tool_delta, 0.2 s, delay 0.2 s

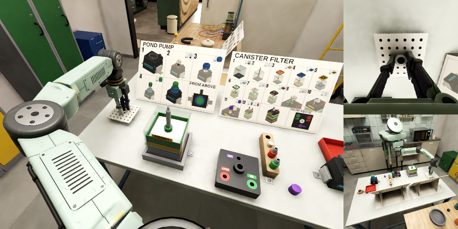R -231 514 581, -1 100 0, 32 0 95, 27. Base. Head 0 44. Camera 557, 0 69 73, 100 0 0

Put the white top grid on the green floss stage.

R462483415500500500474 B500500500
